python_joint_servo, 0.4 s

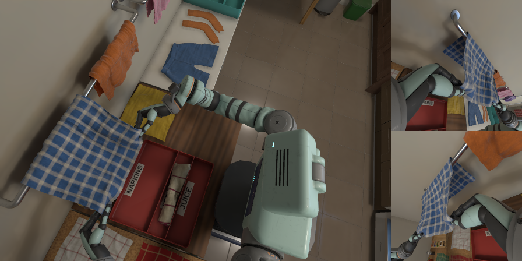R joints 69 28 -8 114 87 -91 146, 516 0 426, 0 100 0, 91 0 -41, 0, tips 10 37 104, 18 40 105, 3 40 106. L joints 49 71 1 108 127 -66 112, 514 213 422, 1 -100 0, -91 -1 41, 0, tips 13 -33 106, 19 -43 106, 4 -35 103. Torso joints 202. Base. Camera 335 176 1024, 5 -38 -92, -94 -32 8
right.servo_j([1.201, 0.491, -0.137, 1.997, 1.510, -1.582, 2.555])
right.gripper.move(0.000)
right.move_thumb(0.010, 0.037, 0.104)
right.move_index(0.018, 0.040, 0.105)
right.move_middle(0.003, 0.040, 0.106)
left.servo_j([0.847, 1.242, 0.023, 1.884, 2.208, -1.152, 1.958])
left.gripper.move(0.000)
left.move_thumb(0.013, -0.033, 0.106)
left.move_index(0.019, -0.043, 0.106)
left.move_middle(0.004, -0.035, 0.103)
torso.move(0.202)
base.move(0.000, 0.000, 0.000)

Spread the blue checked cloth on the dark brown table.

right.servo_j([1.230, 0.513, -0.141, 2.002, 1.542, -1.603, 2.607])
right.move_thumb(0.019, 0.071, 0.081)
right.move_index(0.015, 0.016, 0.090)
right.move_middle(0.005, 0.026, 0.097)
left.servo_j([0.860, 1.266, 0.025, 1.891, 2.230, -1.156, 1.988])
left.move_thumb(0.018, -0.074, 0.081)
left.move_index(0.014, -0.015, 0.090)
left.move_middle(0.005, -0.026, 0.097)
